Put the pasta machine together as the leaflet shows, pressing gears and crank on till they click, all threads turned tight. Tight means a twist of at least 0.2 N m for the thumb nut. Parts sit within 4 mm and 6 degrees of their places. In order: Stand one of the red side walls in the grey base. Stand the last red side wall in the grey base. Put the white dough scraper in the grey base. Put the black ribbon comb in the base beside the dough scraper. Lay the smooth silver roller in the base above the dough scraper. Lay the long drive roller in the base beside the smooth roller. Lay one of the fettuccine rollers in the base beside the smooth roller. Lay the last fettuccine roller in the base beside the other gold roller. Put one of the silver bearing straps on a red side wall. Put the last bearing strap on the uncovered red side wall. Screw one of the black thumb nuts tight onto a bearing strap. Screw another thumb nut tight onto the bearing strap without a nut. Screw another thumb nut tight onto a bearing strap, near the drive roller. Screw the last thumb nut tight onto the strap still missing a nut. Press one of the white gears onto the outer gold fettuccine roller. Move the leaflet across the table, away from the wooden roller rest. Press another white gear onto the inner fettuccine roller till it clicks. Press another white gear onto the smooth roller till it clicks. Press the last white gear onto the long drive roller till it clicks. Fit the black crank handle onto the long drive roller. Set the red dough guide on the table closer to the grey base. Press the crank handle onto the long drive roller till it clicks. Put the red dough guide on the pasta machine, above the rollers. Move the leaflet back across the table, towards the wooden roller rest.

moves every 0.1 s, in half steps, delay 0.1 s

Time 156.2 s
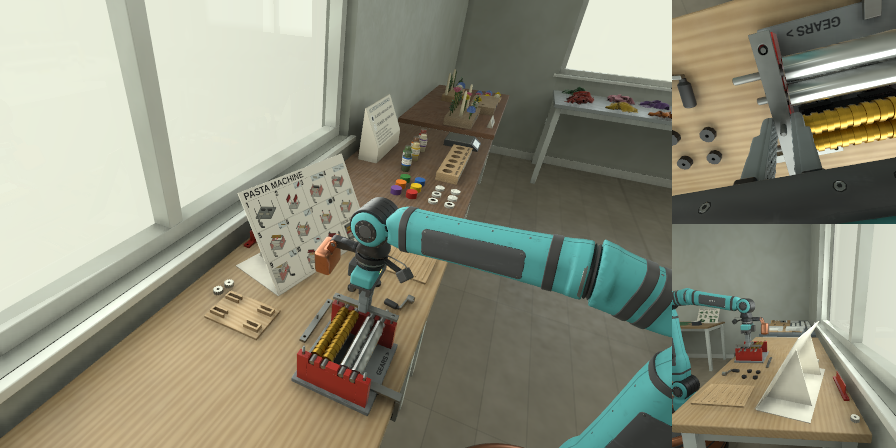C532 R525659416500600500458500409015

R501504502
R500502500
R498500499
R499500496
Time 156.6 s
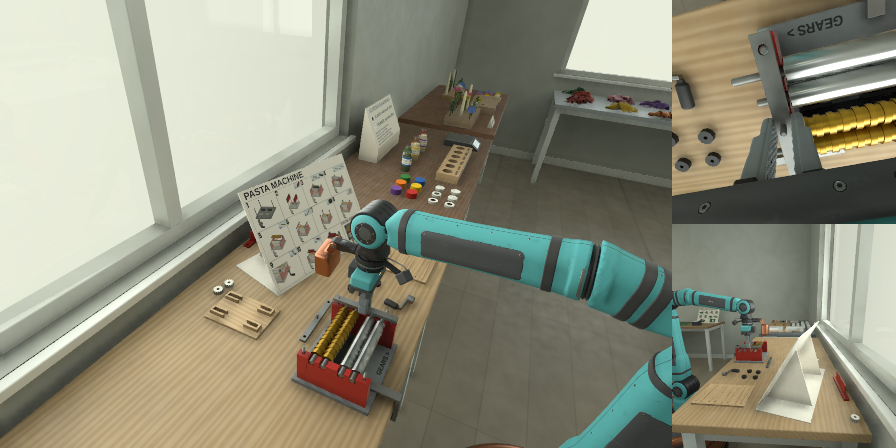C532 R525661416500600500458500409015

R502500494
R505498495
R507498498
R504498501
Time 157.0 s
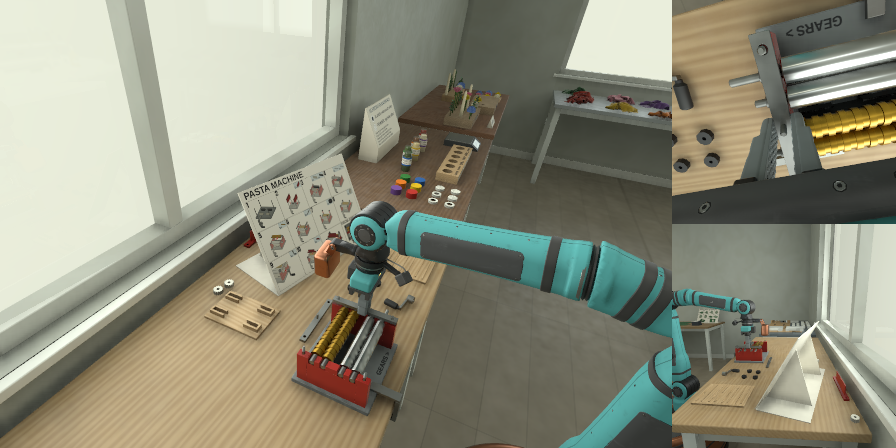C532 R525661416500600500458500409015

R503498503
R502502501
R501504498
R501508498500500500500
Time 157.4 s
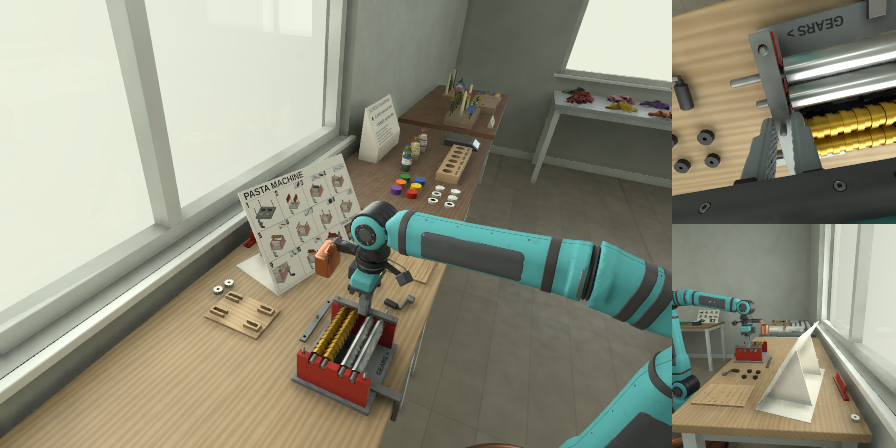C532 R526661416500600500458500409015

R501506498
hold
hold
R502498499
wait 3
R501498498500500500513
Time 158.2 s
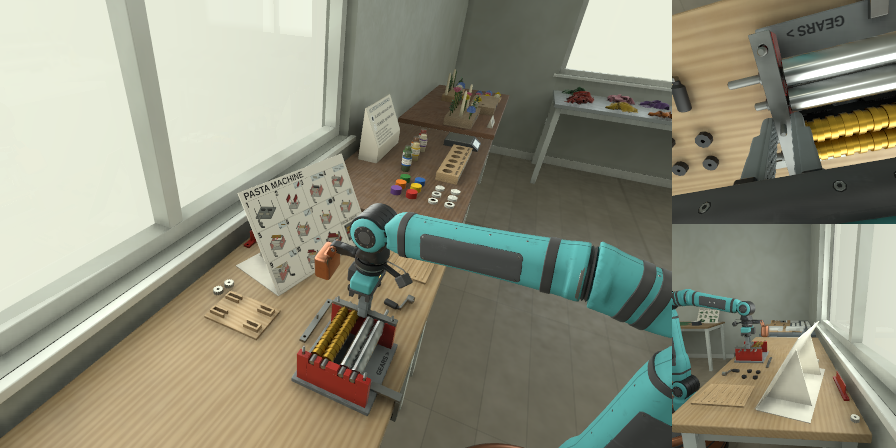C532 R525663416500600500458500409015

hold
hold
hold
hold
R502488501
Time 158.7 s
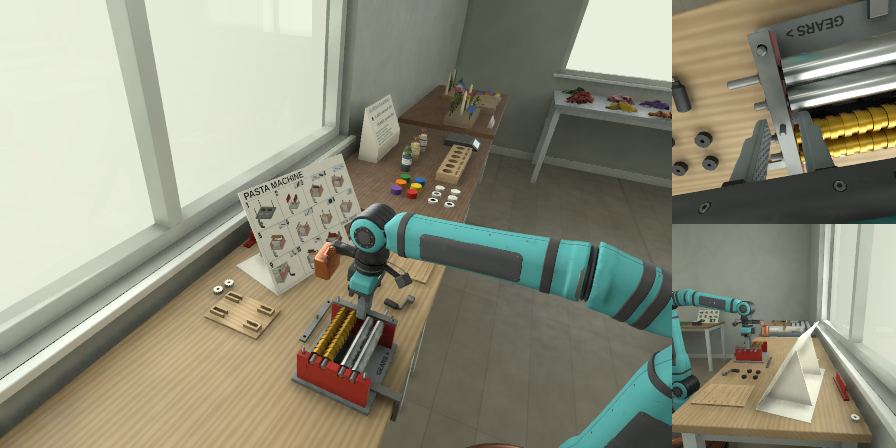C532 R525663416500600500458500409028

R502474501
R493460504
R481454509
R457458519
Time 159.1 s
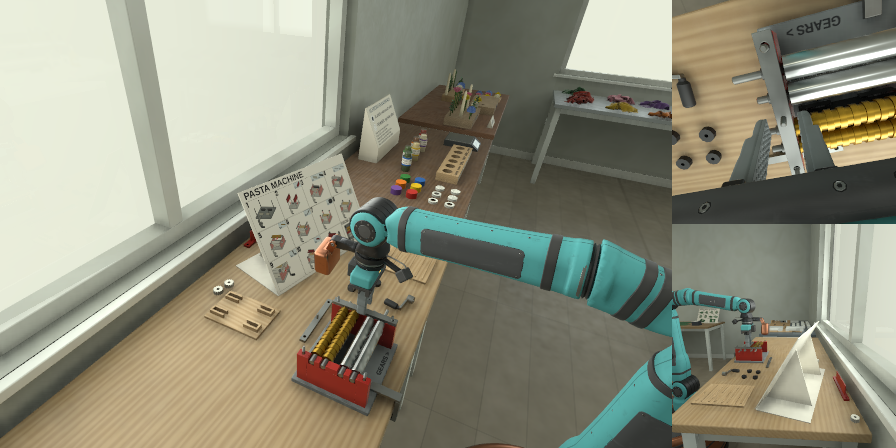C532 R525658416500600500458500409028

R437468530500500500497
R431480532
R437492530500498500500
R440502529
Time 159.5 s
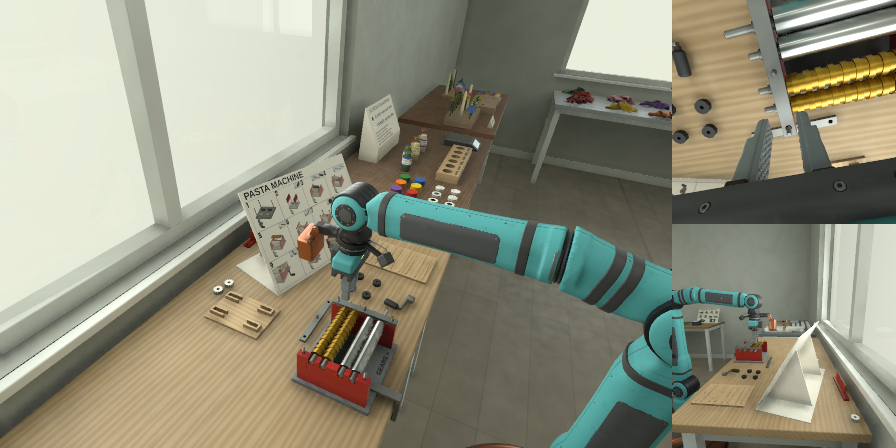C532 R514653421500600500458500409025

R437516532
R432542533
R440568529
R457580519
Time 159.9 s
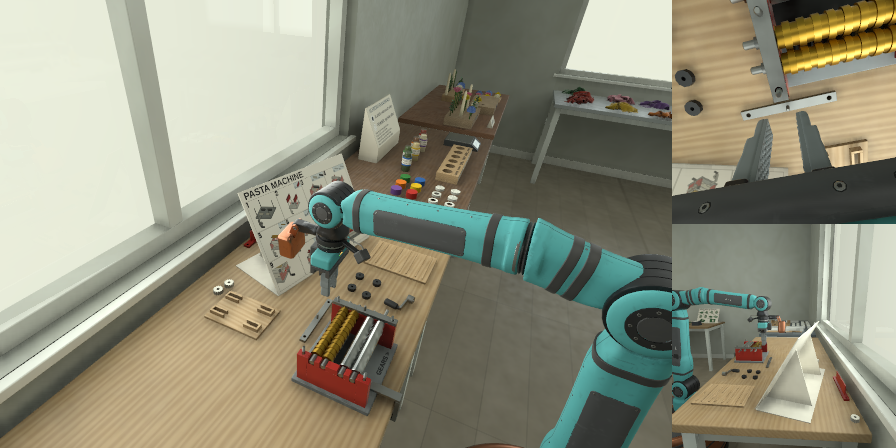C532 R502658427500600500459500409025

R476582512
R491568504
R500550500
R502528499
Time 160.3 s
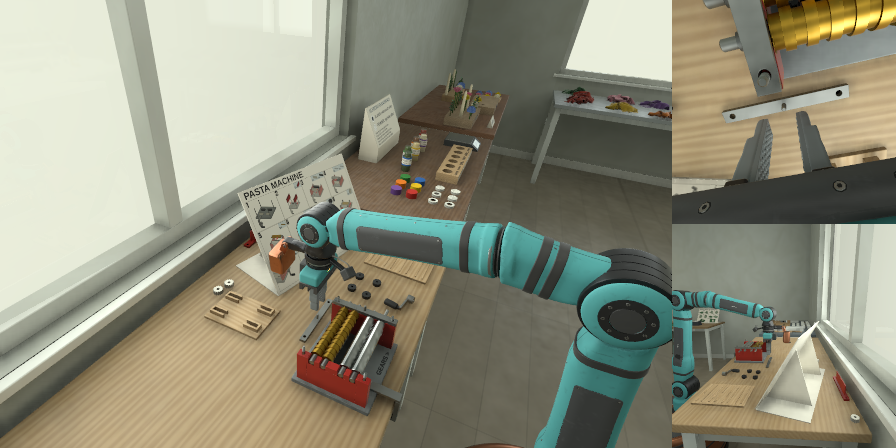C532 R498672429500600500459500409025

hold
hold
hold
R500514500500500500495
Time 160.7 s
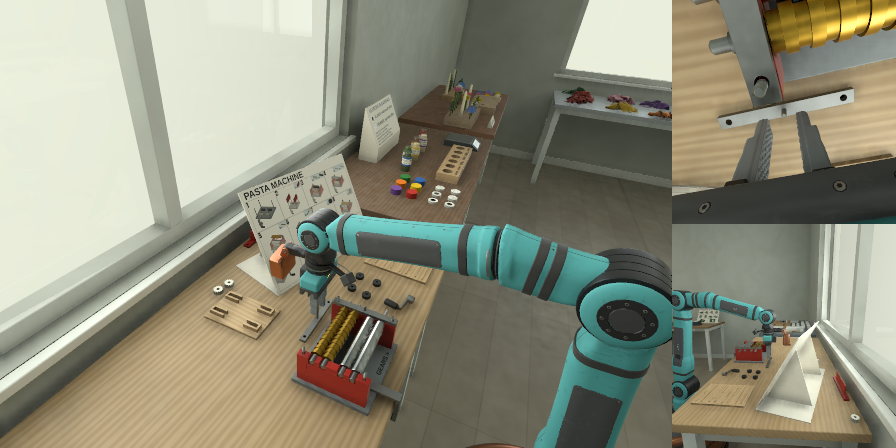C532 R498675429500600500459500409025

R500530500500500500493
R500542500
R501540498
R501526498
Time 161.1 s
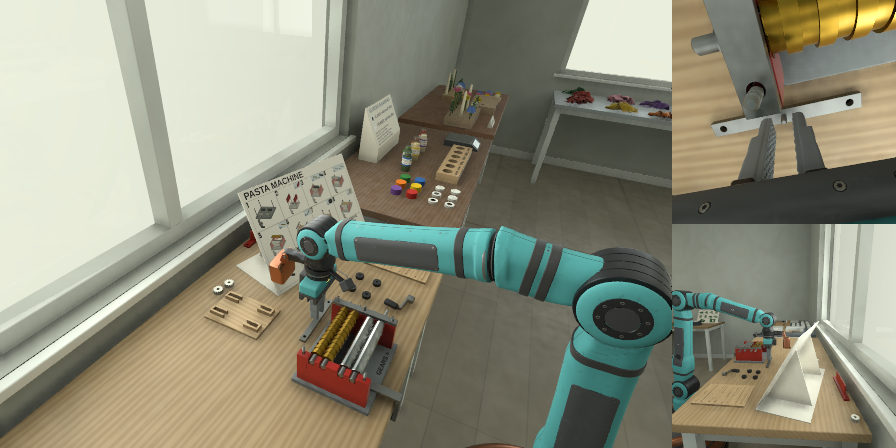C532 R498680429500600500459500409018

hold
hold
R502496499499500502482
hold
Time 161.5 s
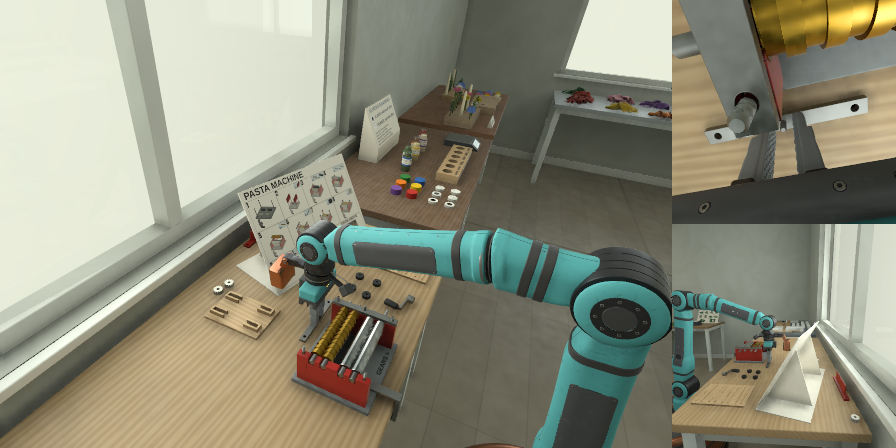C532 R498682429500600500459500409018

hold
hold
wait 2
R501484498
R495468495500496500500
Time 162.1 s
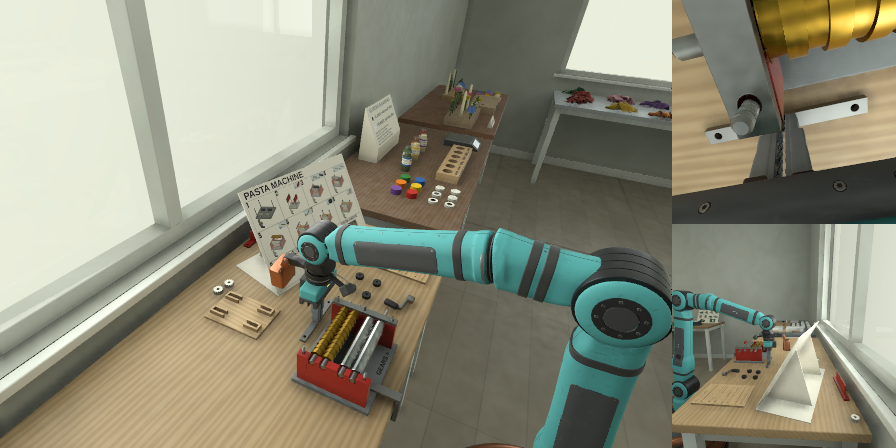C532 R498682429499600500458500409005

R476450481502488501500
R455444466502480501500
R440450454500474500500
R435464450500470500500
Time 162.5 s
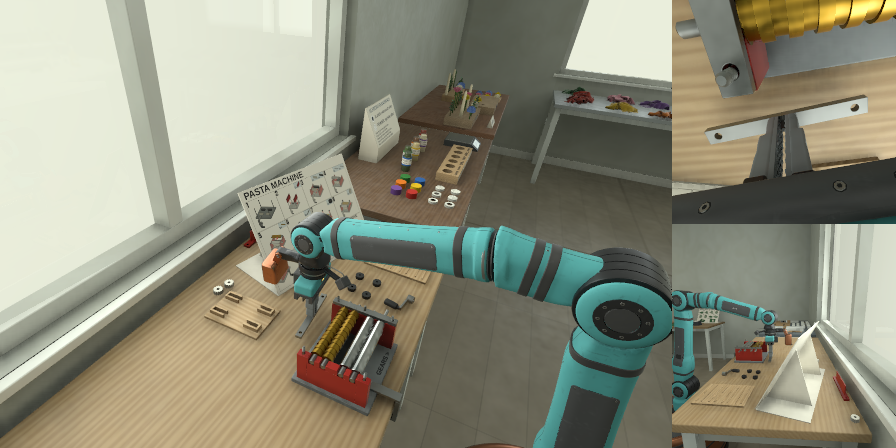C532 R493675425499600501466500406005

R440476454500472500500
R444480457500474500500
R438478449500468500500
R425474435498458499500
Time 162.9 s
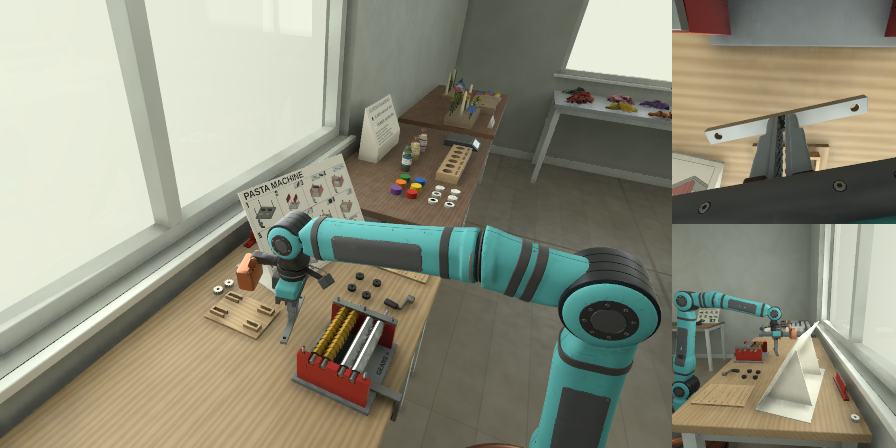C532 R482670417500600501482501402005

R419468421500446500500
R423464412500438500500
R443458407499432502500
R471452406498430501500
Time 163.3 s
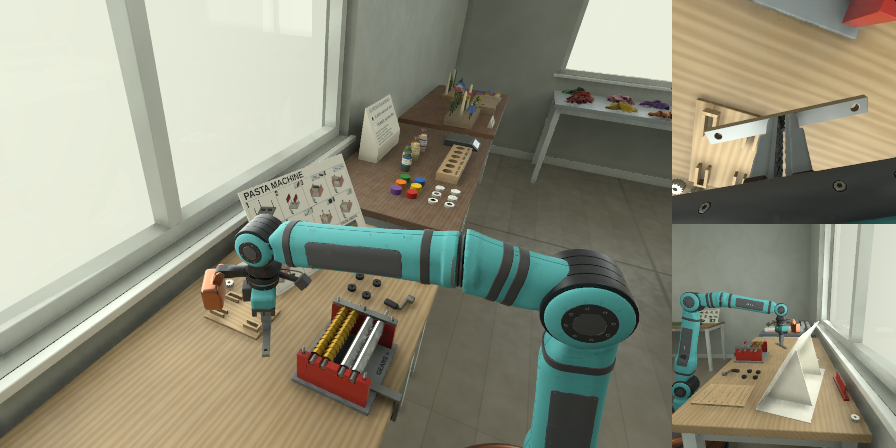C532 R468665403500600501516501401005

R510450415498430501500
R546450426498432499500
R582452440500438500500
R604454451500444500500
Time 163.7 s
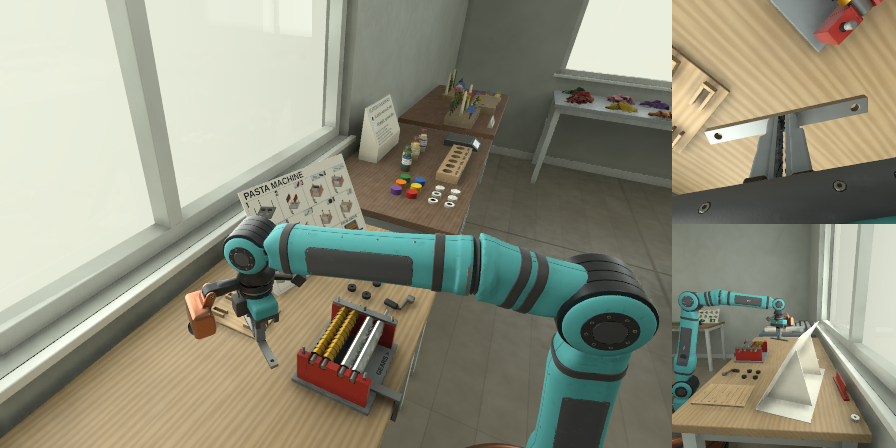C532 R470657389500600500556500417005

R617458461500450500500
R620460466498454499500
R619466469498456499500
R615474470498458499500
